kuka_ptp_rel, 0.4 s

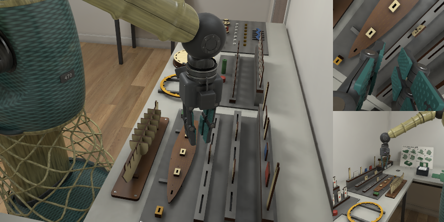R joints 141 19 35 103 -42 -59 90, 723 -91 145, 0 0 -100, 71 70 0, 22. Torso joints 487. Base. Camera 960 -615 591, -43 71 -56, 86 52 -1

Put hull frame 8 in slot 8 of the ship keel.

PTP_REL {A1 -5.63, A2 -6.45, A3 -3.93, A4 -11.19, A5 5.86, A6 1.22, A7 15.68}
SET_torso({t1 -0.9})
